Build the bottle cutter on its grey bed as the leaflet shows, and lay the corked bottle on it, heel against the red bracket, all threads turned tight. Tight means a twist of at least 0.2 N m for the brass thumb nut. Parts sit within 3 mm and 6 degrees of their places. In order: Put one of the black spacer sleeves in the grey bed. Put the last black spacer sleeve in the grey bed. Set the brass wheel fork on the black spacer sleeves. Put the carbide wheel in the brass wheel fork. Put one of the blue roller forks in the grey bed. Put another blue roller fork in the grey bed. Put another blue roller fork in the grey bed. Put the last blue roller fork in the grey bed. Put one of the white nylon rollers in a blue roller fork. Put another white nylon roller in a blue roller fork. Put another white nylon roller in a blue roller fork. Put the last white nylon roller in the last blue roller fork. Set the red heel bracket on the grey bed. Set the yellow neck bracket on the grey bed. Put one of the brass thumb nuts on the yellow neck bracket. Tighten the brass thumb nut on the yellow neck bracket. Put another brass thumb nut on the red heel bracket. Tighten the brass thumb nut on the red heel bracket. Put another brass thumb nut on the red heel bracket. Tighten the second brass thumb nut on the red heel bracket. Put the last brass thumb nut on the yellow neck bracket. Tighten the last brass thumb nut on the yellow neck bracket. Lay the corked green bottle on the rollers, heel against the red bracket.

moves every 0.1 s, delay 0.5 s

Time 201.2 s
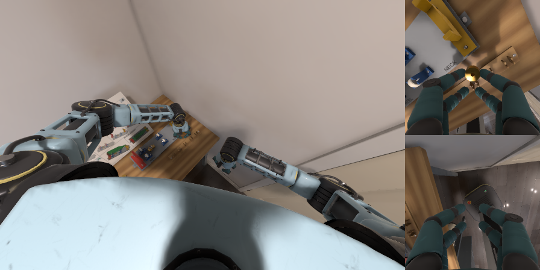C563 R526668294500600500568500426022t519481631i519519631m481519631r481481631e590603252 L469683346500600499599500514021t518519631i519481631m481486629r481512629e421584306

Li500506498m500499500r500501500
L500500499t500497499i500504499m500497500r500502500
Li500503499r500503500
Lt500498499m500497501r500503501
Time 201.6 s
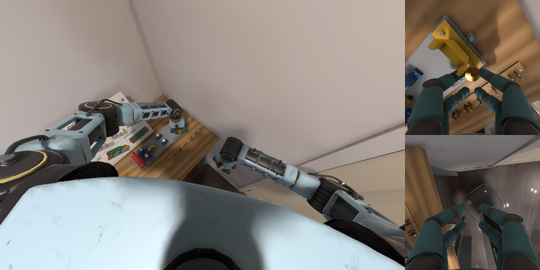C563 R526668294500600500568500426022t519481631i519519631m481519631r481481631e590603252 L465687352500600500599500511021t518519631i519481631m481487629r481512629e424585306

Lt500497499i500505499m500499500r500501500
Lt500495498i500509497m500503499r500497499
Lt500493498i500511497m500506498r500495498
Lr500494498
Li500511496m500504499
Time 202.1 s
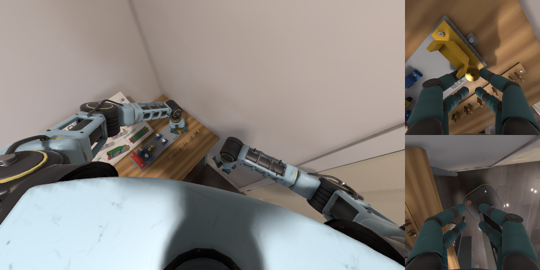C563 R526668294500600500568500426022t519481631i519519631m481519631r481481631e590603252 L465687353500600500599500511022t518519631i519481631m481485630r481513629e425585306

Li500510497r500498500
L500499499499500500500t500495499i500509498m500499501r500501501
L501499499t500496499i500507498m500497501r500503501
L502501499t500497499i500506498m500496501r500504501
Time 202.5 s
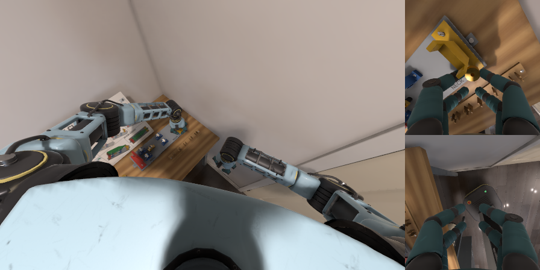C563 R526668294500600500568500426022t519481631i519519631m481519631r481481631e590603252 L465687353500600500599500511021t518518631i519481631m481487629r481512629e425585306

L502502499499500500500i500505498m500495501r500505501
L501504499t500498499i500504498r500504501
L500505499t500497500i500505499m500498501r500502501
L500506499t500494498i500509497m500503499r500497499
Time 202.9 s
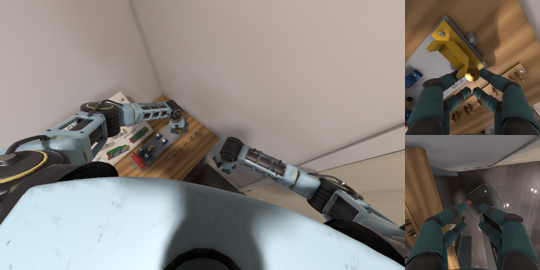C563 R526668294500600500568500426022t519481631i519519631m481519631r481481631e590603252 L465687353500600500599500511021t518518631i519481631m481490629r481509628e425585306

L500506499t500492498i500512496m500507498r500493498
L500506499i500511496m500505498r500495498
L500505499t500494498i500509497m500502499r500498499
L501504499t500496499i500508498m500498501r500502501
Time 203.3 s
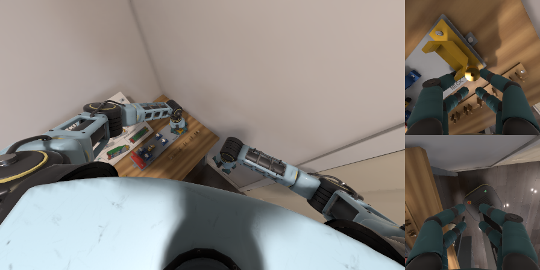C563 R526668294500600500568500426022t519481631i519519631m481519631r481481631e590603252 L465688353500600498599500511022t518519631i519481631m481485630r481513629e426586306

Lt500497500i500506499m500496502r500504502
Li500505499m500495502r500505502
L500500498t500498499i500504498m500495501r500505501
Lt500499499i500504499m500496501r500504501
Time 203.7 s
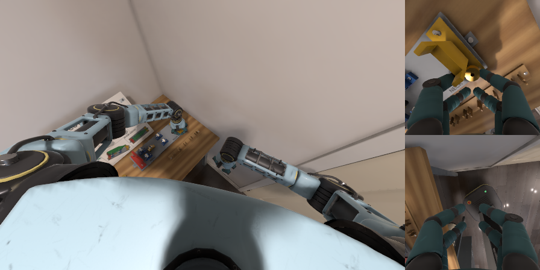C563 R526668294500600500568500426022t519481631i519519631m481519631r481481631e590603252 L465691353500600498599500511021t518518631i519481631m481490628r481509628e428587306

Li500503499
Lt500498499i500506499m500501500r500499500
Lt500494498i500511497m500506498r500494498
Lt500492498i500513496m500508497r500492497
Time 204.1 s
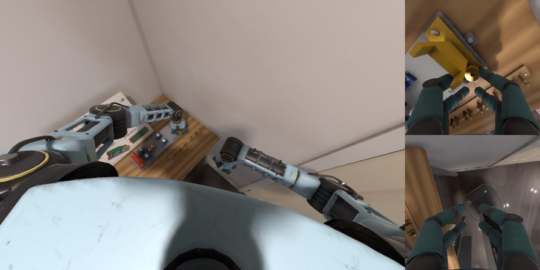C563 R526668294500600500568500426022t519481631i519519631m481519631r481481631e590603252 L465691353500600499599500511021t518518631i519481631m481486630r481512630e429588306

hold
Lt500495498i500509497m500502499r500498499
Lt500499499i500503499m500498501r500502501
Lt500501500i500499500m500495502r500505502
Lt500503500i500497500m500493501r500507501
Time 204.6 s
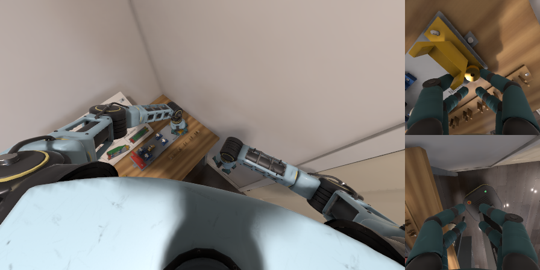C563 R526668294500600500568500426022t519481631i519519631m481519631r481481631e590603252 L465691353500600499599500511021t518518631i519482631m481486629r481512629e429588306

Lt500504500i500496500m500494501r500506501
hold
Lt500501500m500495501r500506501
Lm500495501r500506501
Lm500495501r500506501
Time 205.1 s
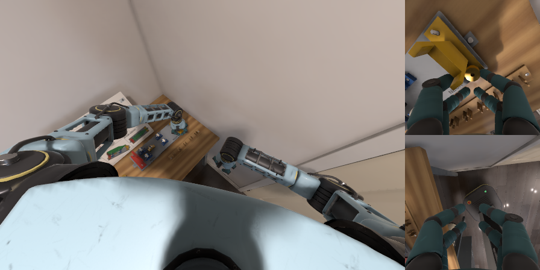C563 R526668294500600500568500426022t519481631i519519631m481519631r481481631e590603252 L465691353500600499599500511023t518519631i519480631m481487629r481511629e429588306

Lt500500501r500504501
Lr500503501
hold
hold
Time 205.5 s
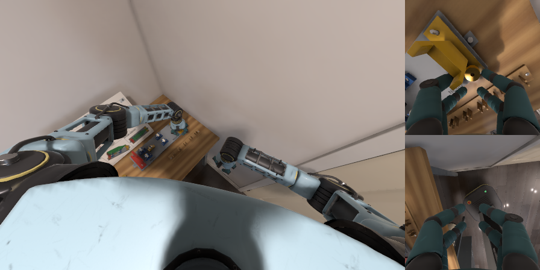C563 R526668294500600500568500426022t519481631i519519631m481519631r481481631e590603252 L465692353500600498599500511030t518523631i519477631m481482630r481517630e429588306

L503499500501482500500
L505499500502464501500
L507499502502449501500t500501500
L506499503501446500500
L497499504501456500500
L489499502501470500500
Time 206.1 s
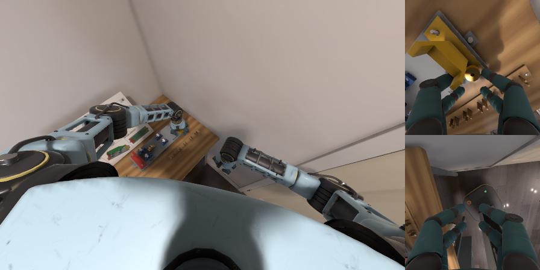C563 R526668294500600500568500426022t519481631i519519631m481519631r481481631e590603252 L465692353500600498599500511030t518523631i519477631m481478631r481523631e429588306

L491499495500484500500
L499499486
L510499482500498500500t500498499
L518500483
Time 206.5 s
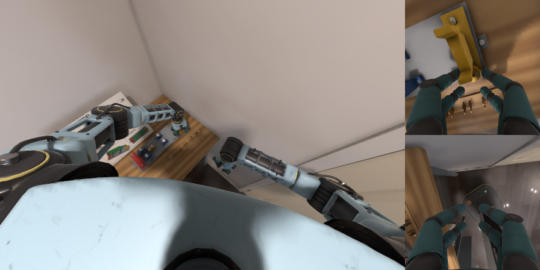C563 R526668294500600500568500426022t519481631i519519631m481519631r481481631e590603252 L467691354500600500584500554030t518523632i519477631m481478631r481523631e430589306

L523500493t500492498
L522499507t500491498
L513499518t500496499
L500499522t500500501
